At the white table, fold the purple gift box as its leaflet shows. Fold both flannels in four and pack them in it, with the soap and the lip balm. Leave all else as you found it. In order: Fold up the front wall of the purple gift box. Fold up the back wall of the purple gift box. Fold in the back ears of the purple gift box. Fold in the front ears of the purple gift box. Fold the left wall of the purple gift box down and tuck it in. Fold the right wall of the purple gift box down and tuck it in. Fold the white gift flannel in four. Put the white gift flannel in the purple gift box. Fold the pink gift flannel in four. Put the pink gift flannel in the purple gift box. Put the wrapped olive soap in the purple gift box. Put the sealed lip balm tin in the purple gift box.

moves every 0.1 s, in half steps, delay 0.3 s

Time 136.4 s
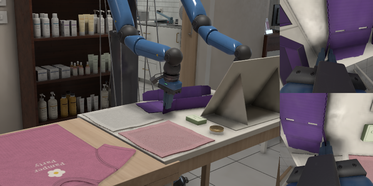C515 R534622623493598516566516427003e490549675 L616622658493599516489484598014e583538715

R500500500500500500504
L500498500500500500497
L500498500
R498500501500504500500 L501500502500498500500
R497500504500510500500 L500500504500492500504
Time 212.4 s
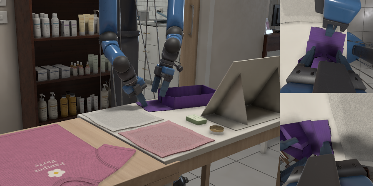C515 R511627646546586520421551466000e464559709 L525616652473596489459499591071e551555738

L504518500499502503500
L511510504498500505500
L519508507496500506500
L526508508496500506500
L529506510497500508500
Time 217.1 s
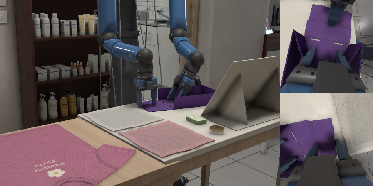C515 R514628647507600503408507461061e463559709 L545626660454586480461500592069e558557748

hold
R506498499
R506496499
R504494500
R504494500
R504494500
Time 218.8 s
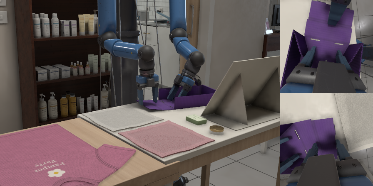C515 R515625648506600502408507461062e463559709 L545626660454587480461500592069e558557748

R510480502
R510478502
R512478503
R514476502
R514474502
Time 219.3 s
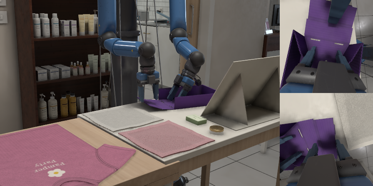C515 R515620648506600502408507461061e463559709 L545626660454587480461500592069e558557748

R512474503503500496500
R515474504504500494500
R515474504503500492500
R518474505505500491500
R520474504505500491500
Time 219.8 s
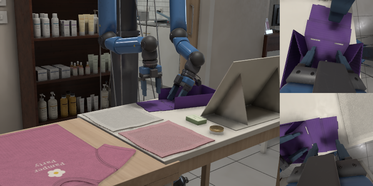C515 R519614649508600503408509461060e463559708 L545626660454586480461500592069e558557748

R520476506505500491500
R523478507505500491500
R523478507503500492500
R523480507503500492496
R520482506505500491500
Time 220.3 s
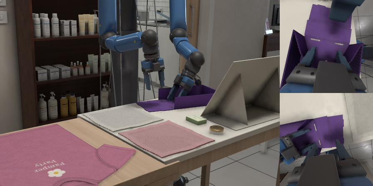C515 R523606651516599507409517462060e463559708 L545626660454586480461500592069e558557748

R520484504506500488491 L499512498501500497490
R520486504507500486500 L499512498501500497490
R518488505507500483495 L499512498500500500490
R519490507507500483500
R521492508507500483496 L498514501500500500490
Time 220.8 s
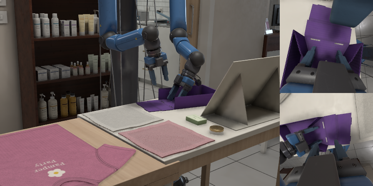C515 R529600654524596510411527462051e464559707 L545626660454587480461500592069e558557748

R523494507507500483500 L498514501500500500490
R523496507507500483500 L498514501502500499490
R520498506506500484500
R517498503505500487500
R514500502505500491500 L498514501500500500490
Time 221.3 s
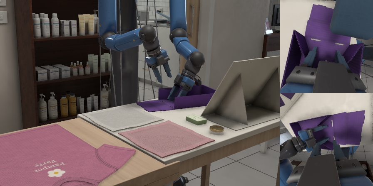C515 R535598656539590517417543465042e463559708 L545626660454586480461500592061e558557748

R510500502502500495503 L498514501500500500490
R500500500 L498514501502500499490
R490502494499500503506 L498514501502500499490
R479506488496500511500 L498514501500500500490
R468508484494500516510 L496514502500500500490
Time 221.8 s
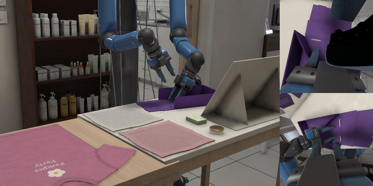C515 R539597658549585520422553467042e463559709 L545626660454586480461500592046e558557748

R461516483492500521500 L497514504501500497490
R458522482491500524500 L497514504502500499490
R460526481490500525500 L498514501500500500490
R463528482490500525505 L498514501500500500490
R471522485491500524500 L498514501502500499492
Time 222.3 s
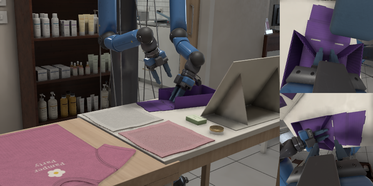C515 R532599655539591516417543465053e463559709 L545626660454587480460500592023e558557748

R476512487491500524500 L498514501502500499493
R473502486492500521500
R481498489495500513500
hold
R499500498500500500503
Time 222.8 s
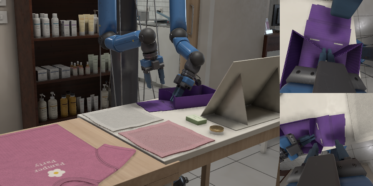C515 R523605651518598508410519462058e463559708 L545626660454587480460500592006e558557748

R502500499500500500500
hold
R501502497
R501500497 L501500497500500500500
hold
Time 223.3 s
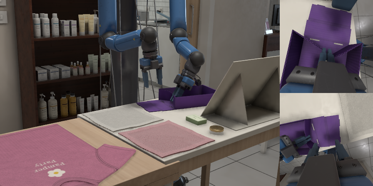C515 R520604650512599505409513461058e463559708 L545626660454587480461500592006e558557748

R502500499 L499502498500500500495
hold
hold
R489504505504500498491 L500502500497500504540
R477510509506498495482 L500504500495500509540
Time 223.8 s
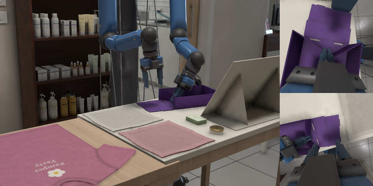C515 R520604650512599505409513461061e464559708 L545626660454586481461500592005e558557748

R471514509508498494500 L500506500496500511500
R468516511508498494474 L500506500495500513540
R464518513510498493500 L499508503496500515540
R462518514512498492486 L500508504496500515540
R461518516512498492500 L498508505495500513535
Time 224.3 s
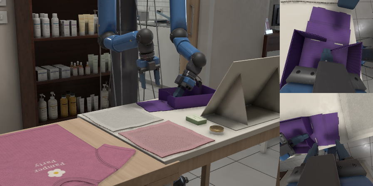C515 R516606651515598509410517461054e462559710 L545626660449583478460500592008e558557748

R461520516512498492491 L498510505495500509500
R461520516512498492500 L496512506500502504500
R463520515510498493493
R467520515510498493500
R472518516510498493491 L497514508
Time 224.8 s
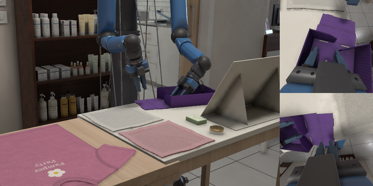C515 R506611655522595520412528462017e460559716 L546626659439575473460501592062e560557748

R480518514508498494500 L495514509
R484516512506500495500 L493514514
R488516512505500497500 L492514520
R493516512504498498500 L489514523
R494516512503498496500 L488514526
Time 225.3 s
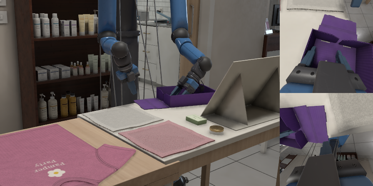C515 R497616659528591529415538463000e461558719 L546626659438574473460500592069e560557747

R493514512505500496500 L487514528
R492514511505500496500 L488514526
R494516510503498496500 L490514525
R495514509503498496500 L491514522
R497512508 L493514517
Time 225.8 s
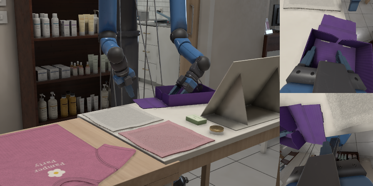C515 R495621663531589534417543465000e461558721 L544626663438574473461500592069e559558752

R497512508502500499500
R496510506502500499500
R497508504501500497500 L494514507
R499506503 L496514506
hold
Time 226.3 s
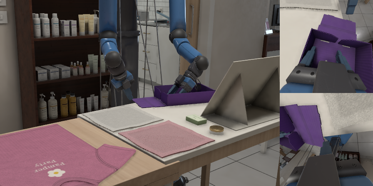C515 R493625665533587536418546465000e462558721 L543626666438574473461500592070e558558755

hold
hold
R501508502500502500500
R500518504500506500500
R500524509500508500500
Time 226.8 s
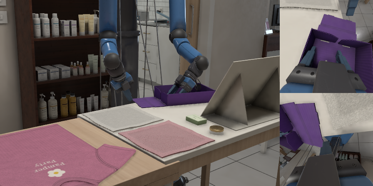C515 R493626666534586537419547465000e462558722 L543626666438574473461500592070e558558754

R501524511500508500500
R502520508500506500500
R503516505501504502500
R506510504
R510504502500500500500
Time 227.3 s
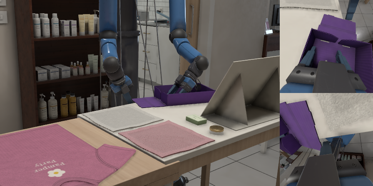C515 R493631668537586535417547470000e462558724 L543626666438574473461500592070e558558754

R508502503
R505500502
R504494500
R502488499
R502482499
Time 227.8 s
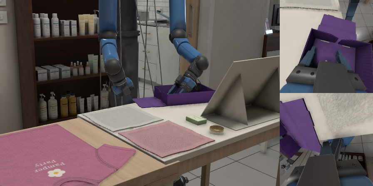C515 R495633669536587535416547471000e461557724 L543626666438574473461500592070e558558754

R502478499499500503500
R504474500
R507472501499500503500
R508470503
R511468504499500503500
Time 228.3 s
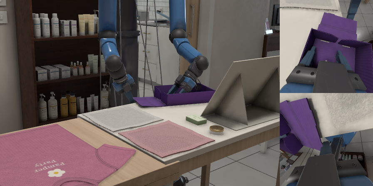C515 R495629669535587534416545471000e461557725 L543626666438574473461500592070e558558754

R515466504
R520464506501500502500
R525462506501500502500
R528460509499500503500
R533462509
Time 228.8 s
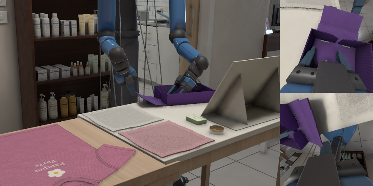C515 R498620670533588533415543470000e459557727 L543626666438574473461500592070e558558754

R536466511501500502500
R539470512501500502500
R539472512499500503500
R539476512
R541480512501500502500
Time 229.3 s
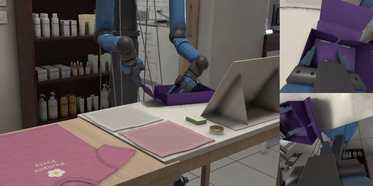C515 R506609673530590533413540470000e456556727 L543626666438574473461500592070e558558754

R538484511501500502500
R536488510498500501500
R536492510498500501500
R534494510499500503500
R530496508
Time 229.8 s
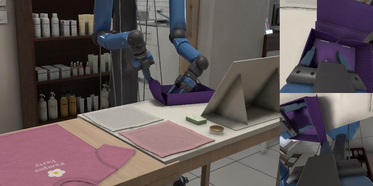C515 R516603677528591532412538470000e453557723 L543626666438574473461500592070e558558754

R526498508501500502500
R520500504499500503500
R512500501499500503500
R499498498
R484498494
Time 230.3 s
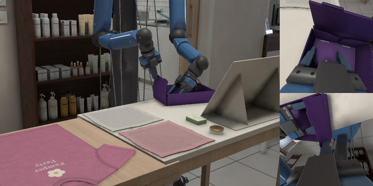C515 R524602679526592531411535470000e453558718 L543626666438574473461500592070e558558754

R469500490
R458504487
R453510485
R452516483
R452522483
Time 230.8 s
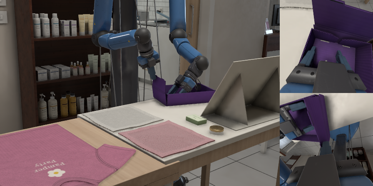C515 R520602678525592530411534469000e453558719 L543626666438574473461500592070e558558754

R455526484
R461526488
R468524489
R481514493
hold
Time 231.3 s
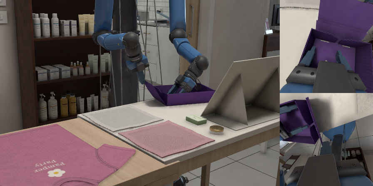C515 R507607673525592531411535470000e454557725 L543626666438574473461500592070e558558754

hold
hold
R496502497
R491502495 L497514504
R488500493
R485500492 L498514501
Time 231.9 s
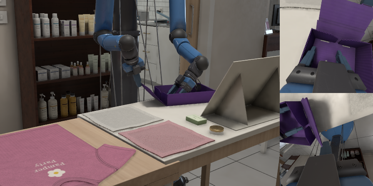C515 R504610672525592530411534469000e455557727 L543626666438574473461500592070e558558754

R485500492 L498514496
R488500493500500500510 L500514491501498497500
R490500489500500500508 L505514482
R491502486499500503511 L508514474500496500500
R493502481497500504500 L509514467500494500500
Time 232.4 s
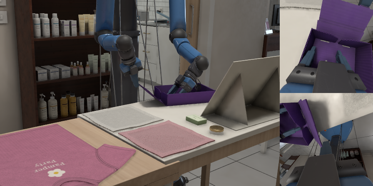C515 R500610671525592530411534469000e456557727 L543626666438574474461500592070e558558754

R496502478495498504516 L510514466501494497500
R499502474494498505500 L510514466501494497500
R500500471492500506522 L510514466501492497500
R499500470493500508500 L507514468
R500502467491498509513 L507514472502494499500
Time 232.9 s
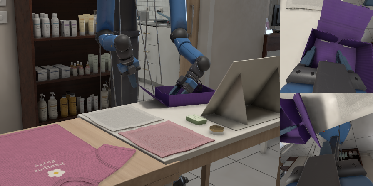C515 R498610668523593528411532468000e457557726 L545626660439574472458500591070e559557749

R501502464491498509500 L506514480
R500500462491498509505 L502514486
R503500461488498508500 L500510491499498498500
R504502463488498508506 L499508498
R502500463489498510500 L496502502
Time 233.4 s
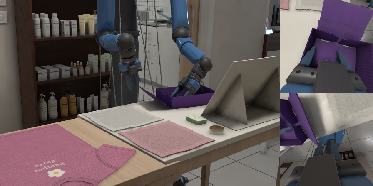C515 R498610660516597520409523465027e458558721 L547626654440574469454500589070e561556744

R503500465489498510505 L494496507501500497492
R502500468490498507500 L496488511504502494500
R501498471490500507506 L501482511505506487485
R503498474490500507500 L504484513507510481500
R502500477492498506505 L509490514508512479496
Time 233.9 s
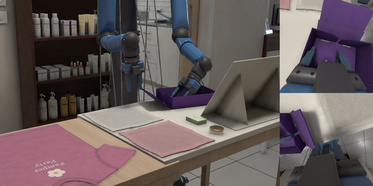C515 R499610650508599510409511461043e460559716 L547626654441575469453500589070e560557745

R501500479494498505500 L514496515509508478500
R503500483494500505506 L520502519510502480500
R503500488 L530504526510498480500
R501500493496500502500 L535502528509498478500
L541504529509500478500
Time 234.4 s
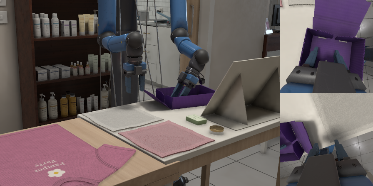C515 R499610643502600502409503459054e462559712 L549622658453586479460501592054e559557747

L541504531510500480497
R501500502 L541504529509498482500
R503500501 L539504526507498483500
R504500503 L532504520505500487500
R504500503 L522506514505500491496
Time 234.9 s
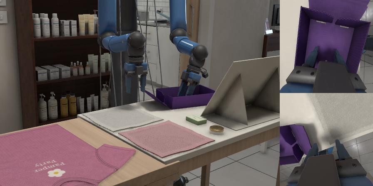C515 R500610641500600499409500460060e462559711 L558623665471595487460500592054e558558750

R503500501 L512512507504500494500
R503500501 L506518504
R503500501 L503520501501500497500
R503500501 L503520501
L503512501
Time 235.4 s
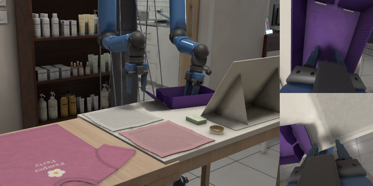C515 R500610641500600499409500460060e462559711 L566625670481598492459500591050e558558752

L501512502
hold
hold
hold
hold
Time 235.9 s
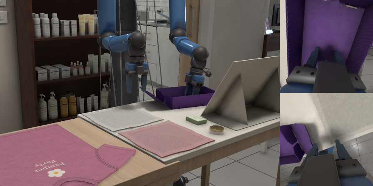C515 R501610642500600499409500460060e462559711 L566628671483598492459500591049e558558752

R502500499
hold
R504500498
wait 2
R502506499
R502512499
R505510502
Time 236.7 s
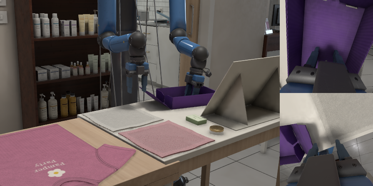C515 R501610641500600499409500460060e462559711 L566628671483598492459500591049e558558752

R512502503
R515492504
R518484505
R520482506
R524480509
